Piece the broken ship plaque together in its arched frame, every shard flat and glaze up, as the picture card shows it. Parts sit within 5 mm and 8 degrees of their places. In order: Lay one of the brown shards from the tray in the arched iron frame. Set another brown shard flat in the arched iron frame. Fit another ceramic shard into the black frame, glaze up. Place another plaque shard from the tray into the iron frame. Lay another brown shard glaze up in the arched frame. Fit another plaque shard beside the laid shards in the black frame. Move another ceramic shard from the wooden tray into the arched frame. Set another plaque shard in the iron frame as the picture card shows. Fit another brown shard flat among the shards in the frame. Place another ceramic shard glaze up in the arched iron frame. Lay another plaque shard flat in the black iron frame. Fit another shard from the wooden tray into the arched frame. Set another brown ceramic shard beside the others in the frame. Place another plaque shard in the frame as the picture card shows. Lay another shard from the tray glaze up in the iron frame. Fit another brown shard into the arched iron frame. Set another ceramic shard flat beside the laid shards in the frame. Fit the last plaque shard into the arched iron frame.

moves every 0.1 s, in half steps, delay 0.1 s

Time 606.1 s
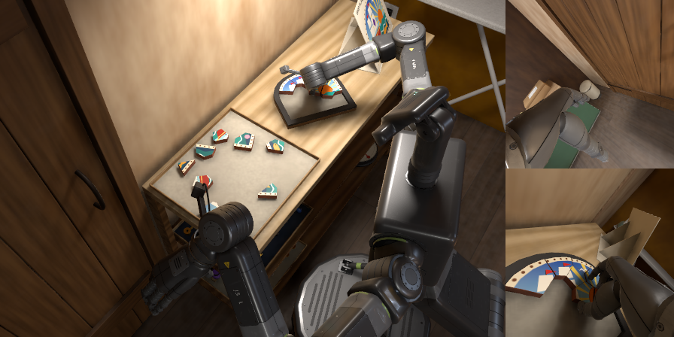C555 R553804548507598517534481592031t515516624i515579626m506544572r490540564l478539558e616739529 L462724334500600500593500536096t515512623i521394624m504394625r487393622l472396602e517719285

hold
Rt501500500i500501500
R501496498t500499500
R501490498
R500484500
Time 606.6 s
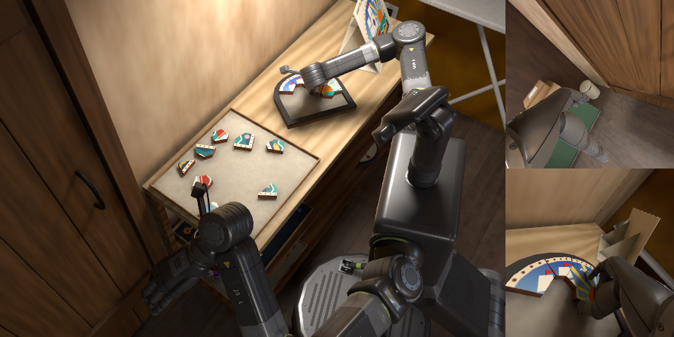C555 R553803548507598517534481592031t515516624i515579626m506544572r490540564l478539558e616739529 L462724334500600500593500536096t515512623i521394624m504394625r487393622l472396602e517719285

R500480500t500499500m500500501r500500501
R503480500m500500502l501500501
R501484498
R501490498r500500501
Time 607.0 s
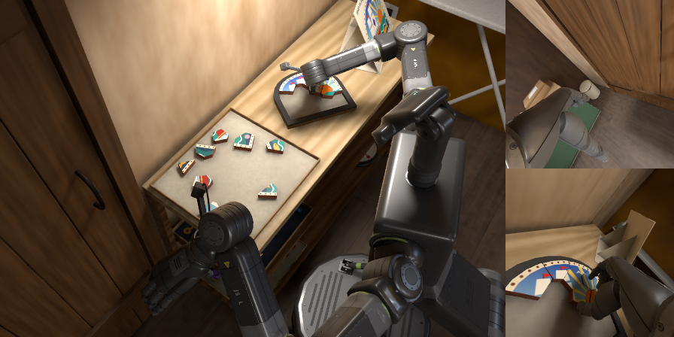C555 R554800548507598517534481592032t515515624i515580626m506544573r490540565l479539559e617739528 L462724334500600500593500536096t515512623i521394624m504394625r487393622l472396602e517719285

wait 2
R500498500
hold
R500498500
R496498505
R491500511
